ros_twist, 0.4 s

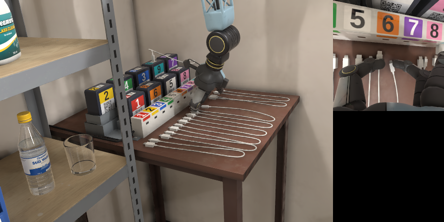R 635 -291 16, 41 -20 -89, -12 -98 17, 17, tips 0 -20 156, 30 125 157, 0 20 160, -30 122 159. Base. Camera 191 822 484, 43 -82 -37, -90 -43 -9

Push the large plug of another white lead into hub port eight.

twist: {linear: {x: -0.050, y: -0.012, z: 0.001}, angular: {x: 0.00, y: 0.00, z: 0.00}}
gripper: {position: 0.022}
thumb: {thumb_x: 0.000, thumb_y: -0.003, thumb_z: 0.002}
index: {index_x: 0.000, index_y: 0.000, index_z: 0.000}
middle: {middle_x: 0.000, middle_y: 0.000, middle_z: 0.000}
ring: {ring_x: 0.000, ring_y: 0.000, ring_z: 0.000}
cmd_vel: {linear: {x: 0.000, y: 0.000}, angular: {z: 0.000}}
